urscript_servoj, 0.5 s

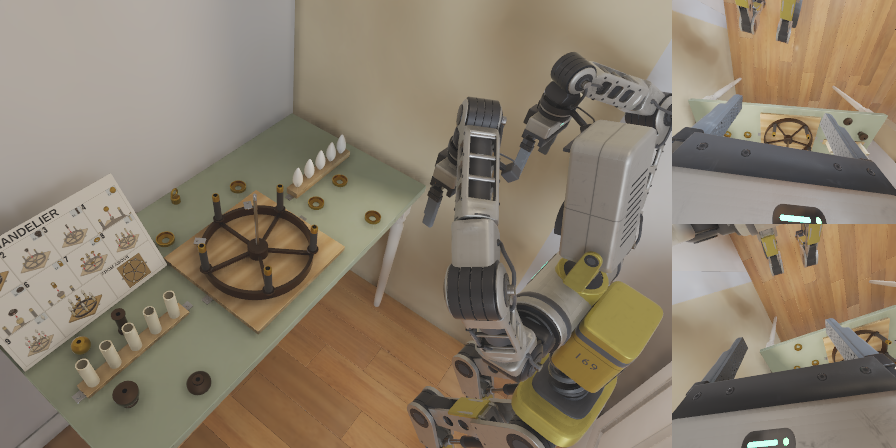R joints 163 24 -108 86 -25 110 -117, 264 -93 495, 0 0 -100, 0 100 0, 110. L joints 165 31 -118 87 -30 110 -129, 302 160 486, 0 0 -100, 0 100 0, 110. Torso joints 331. Base. Camera 17 823 1147, 44 -51 -74, -70 -71 8
servoj([2.8445, 0.4203, -1.8817, 1.5085, -0.4353, 1.9124, -2.0340]) # right
rq_move(0) # right
servoj([2.8765, 0.5370, -2.0675, 1.5209, -0.5193, 1.9268, -2.2473]) # left
rq_move(0) # left
set_torso([0.331])
set_base([0.000, 0.000, 0.0000])

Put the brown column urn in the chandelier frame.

servoj([2.8442, 0.4179, -1.8813, 1.5063, -0.4351, 1.9127, -2.0338]) # right
servoj([2.8778, 0.5408, -2.0674, 1.5223, -0.5203, 1.9290, -2.2479]) # left
set_base([0.009, 0.000, 0.1649])
